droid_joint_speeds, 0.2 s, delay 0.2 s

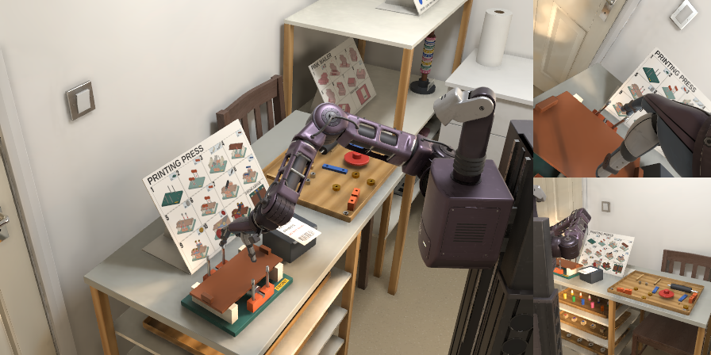R joints 113 8 -126 89 74 -74 119, 577 -22 147, 8 -2 -100, 83 -56 8, 81, tips 13 -11 103, 20 88 105, 5 90 105, -9 34 56, -18 33 51. Torso joints 579. Base. Camera 459 1166 1153, 3 -84 -55, -100 -4 0

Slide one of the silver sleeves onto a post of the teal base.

[0.17, 0.86, -0.27, 0.78, -0.60, 0.35, -0.25, 0.24, -0.002, 0.028, -0.004, 0.000, -0.018, -0.001, 0.000, -0.031, 0.000, 0.000, 0.000, 0.000, 0.000, 0.000, 0.000, 0.001, 0.000, 0.000, 0.00]
